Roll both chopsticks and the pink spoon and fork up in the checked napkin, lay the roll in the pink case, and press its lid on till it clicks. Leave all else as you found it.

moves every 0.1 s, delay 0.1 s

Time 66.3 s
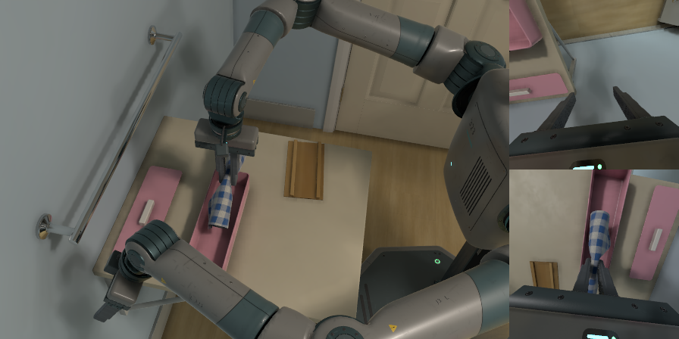C551 R487739431500600500402500520017e526667506 L429743364454588510479500402092e534686314

R492499448
R494499462
R498499479
hold
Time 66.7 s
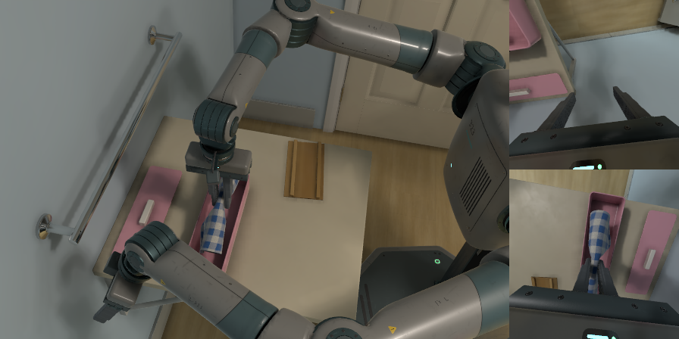C551 R484739417500600501402500520017e523667492 L429743364454588510479500402092e534686314

hold
hold
R500499501
hold
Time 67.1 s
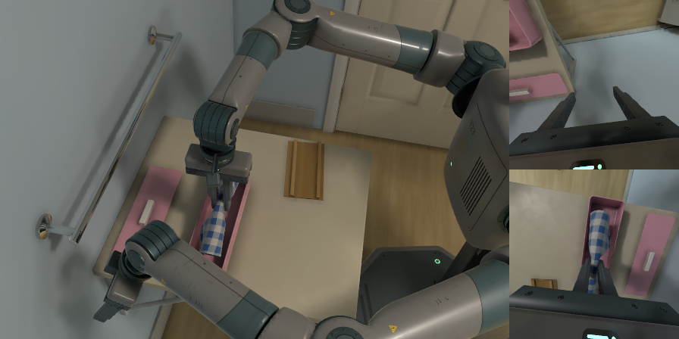C551 R484739416500600500402500520017e523667492 L429743364454588510479500402092e534686314

hold
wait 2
R503499511
R505499521e503498518
R506498530
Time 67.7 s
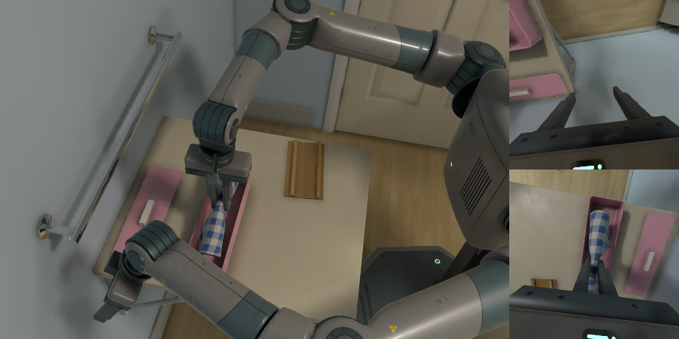C551 R484739417500600500402500520017e523667492 L429743364454588510479500402092e534686314

R507498530
R505498523
R503499513
hold
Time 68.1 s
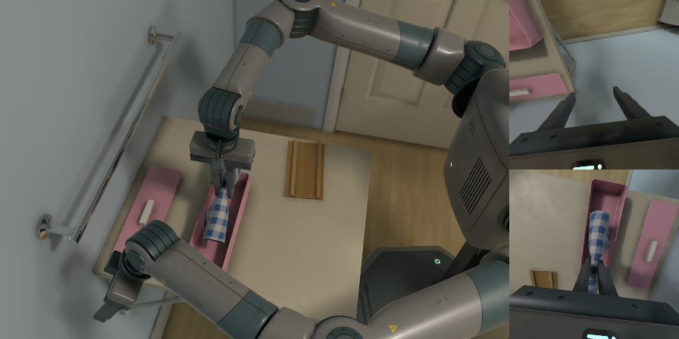C551 R486739426500600500402500520017e526666502 L429743364454588510479500402092e534686314

R501499502
hold
hold
hold
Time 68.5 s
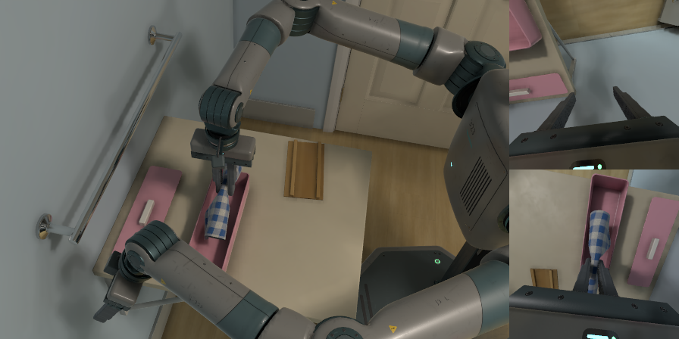C551 R486739427500600500402500520017e526666502 L429743364454588510479500402092e534686314

hold
R501508500
R501519500
R501529500500501500500
R501533500
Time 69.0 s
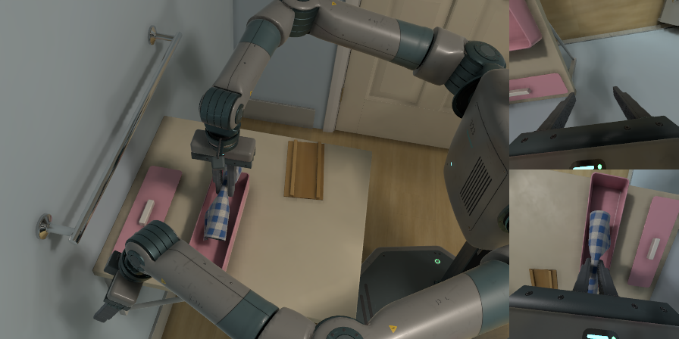C551 R486743427500600500402500520017e525669502 L429743364454588510479500402092e534686314

R501533500
R501531500
R499528501
R496523502
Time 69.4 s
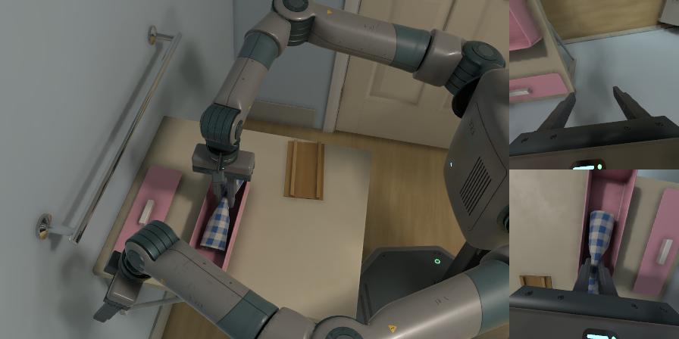C551 R486754427500600500402500521017e524675502 L429743364454588510479500402092e534686314

R495519502
R494514502
R496509502
R498506501
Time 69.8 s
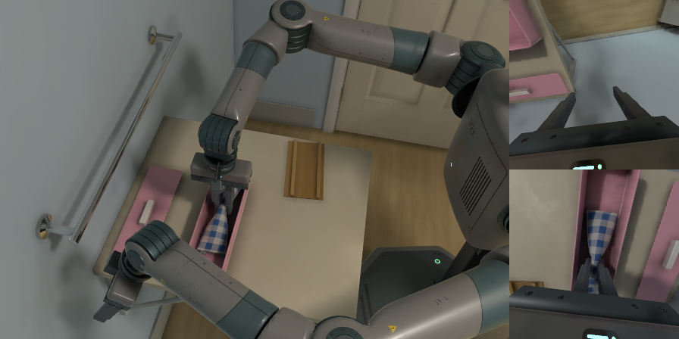C551 R484760428500600500402500521017e523679502 L429743364454588510479500402092e534686314

hold
hold
hold
hold
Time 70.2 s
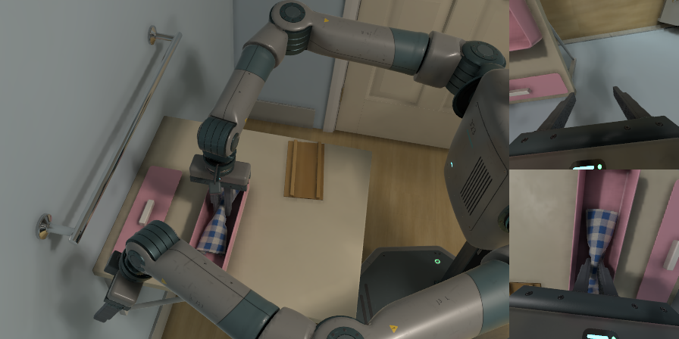C551 R483761428500600500402500521017e523679502 L430743364454588510479500402092e534686314

R500501501500500500524
R500500501
R500498501
R501492501
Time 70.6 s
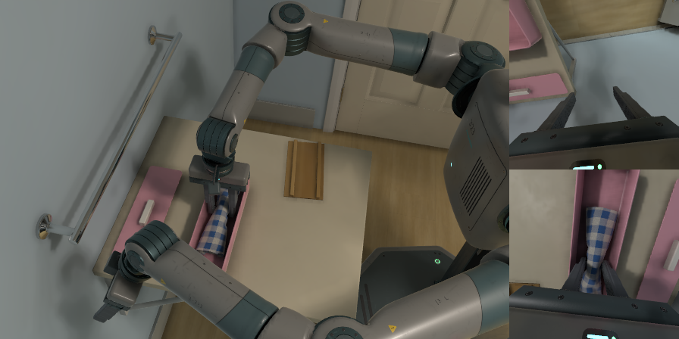C551 R483761428500600500402500521041e523679502 L429743364454588510479500402092e534686314

R501478501
R502463500 L502499503
R502451501e504473500 L503501519
R503449504500500500540e505471501 L506502538
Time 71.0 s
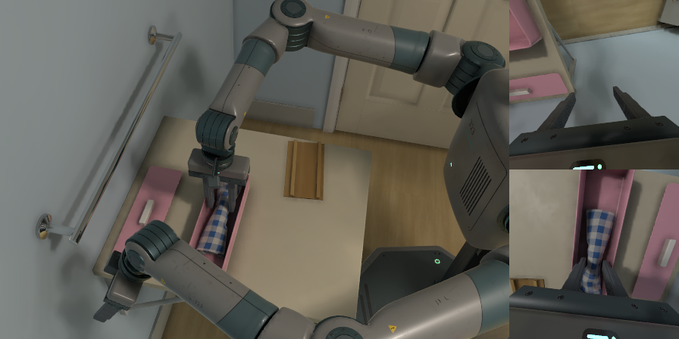C551 R483752428500600500402500521041e524674502 L429743365454588510479500402092e534686314

R508458517500500500540 L508504553
R514470531500500500540 L508504558
R520483545500500500519 L508505559
R525490554 L508504560
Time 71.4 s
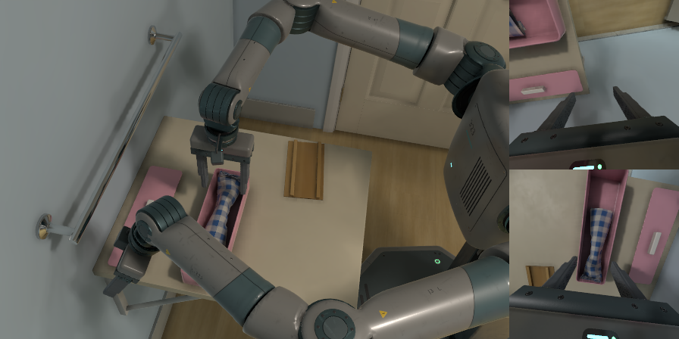C551 R487740436500600500402500521092e528667510 L432745383454588510479500402092e530687323

R527494558 L509504559
R528496560 L508504559
R528496560 L508504558e490503543
R528496560 L508504558e490501547
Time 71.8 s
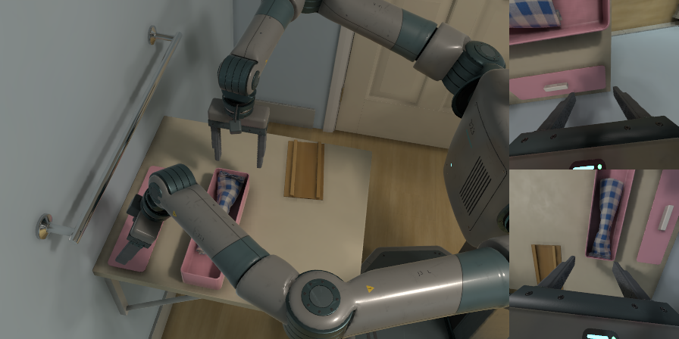C551 R495739455499600500402500521092e536667530 L434747402454588510479500402092e527688336

R527495560 L509504557e491501548
R528496560e537504551 L509506555e493503546
R527496559e538502547 L507509545
R526496554e538504544 L505513532
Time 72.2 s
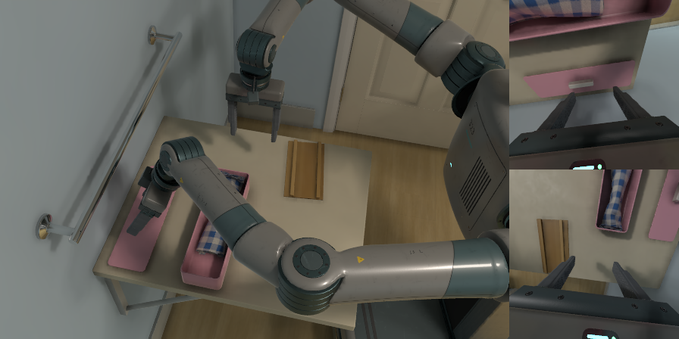C551 R504738475499600499402500521092e549667548 L437749421454588510479500402092e525688350

R519497538 L503512518
R511498521 L502508508
hold
hold
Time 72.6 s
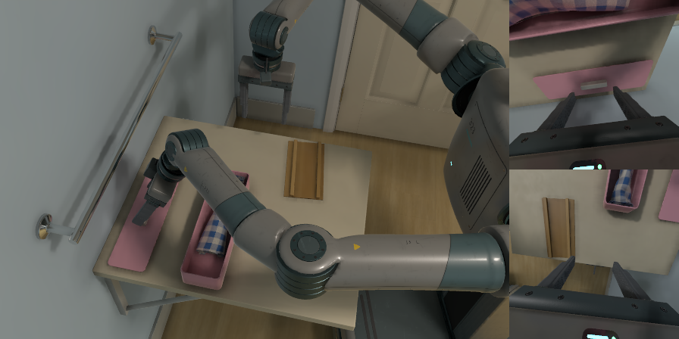C551 R509737485500600500402500521092e557668556 L437752426454588510479500402092e525690354

hold
hold
hold
hold
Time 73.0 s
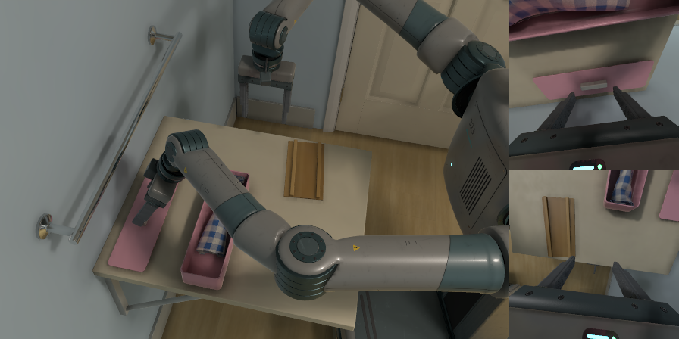C551 R509737485500600500402500521092e557668556 L437752426454588510479500402092e525690354

R501498498 L501499498
R501498497
L502499498
hold
hold
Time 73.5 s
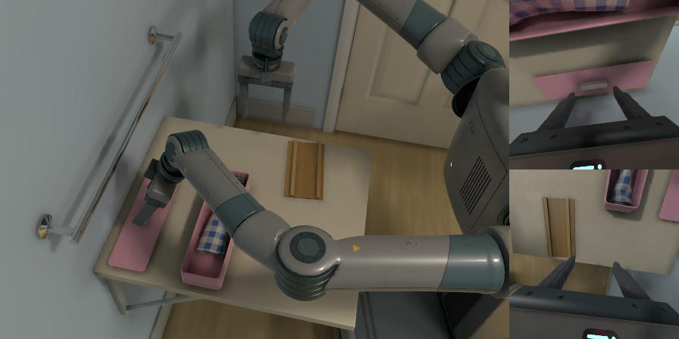C551 R509737485500600500402500521092e556668555 L438753425454588510479500402092e525690354

hold
L501506498
L501514498
L502519497
L502518498
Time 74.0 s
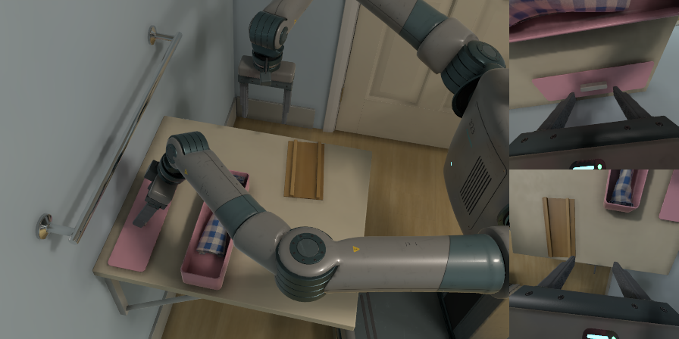C551 R509737485500600500402500521092e556668555 L438755425454588510479500402092e525692354

L502512498
hold
hold
L501498500500501500475
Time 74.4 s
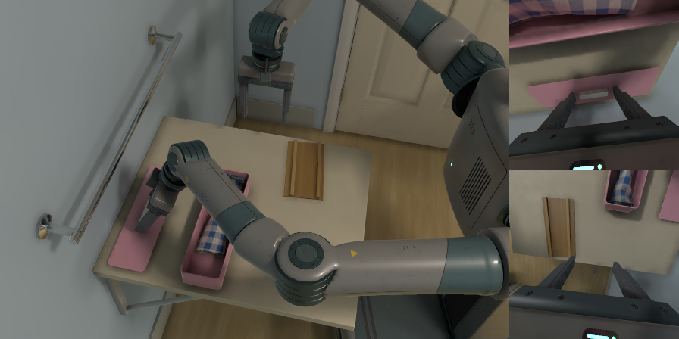C551 R509737485500600500402500521092e556668555 L438759425454588510479500402092e525694353

hold
hold
hold
hold
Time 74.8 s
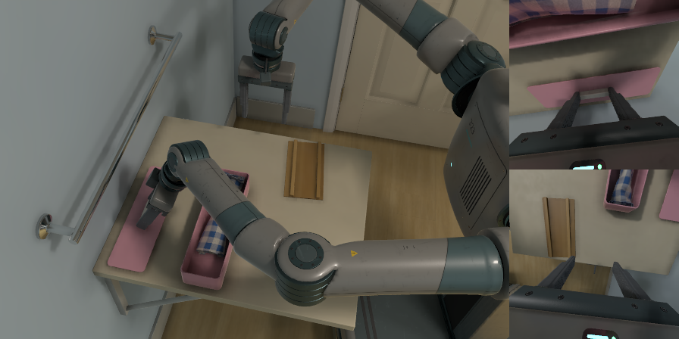C551 R509737485500600500402500521092e556668555 L438759425454588510478500402070e525694354

L501499499500500500497
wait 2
L501490499500500500490
L501481499
L501467499
L502460499
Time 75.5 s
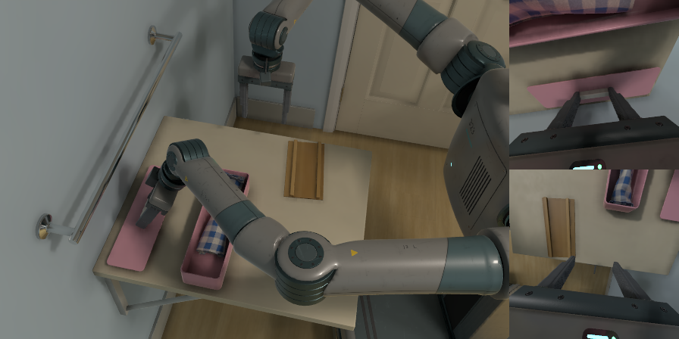C551 R509737485500600500402500521092e556668555 L437756425454588510478500402069e525692354

L504457498e501476499
L508459498
L518470495
L529482493
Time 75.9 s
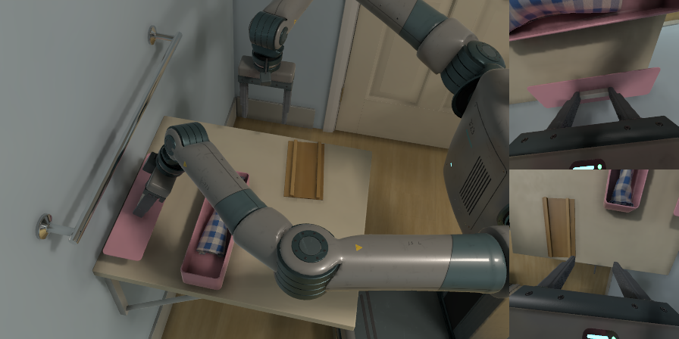C551 R509737485500600500402500521092e556668555 L439743425454588510478500402069e525684351

L538492490
L542497489
L543499489e505497470
L544499489e506496470
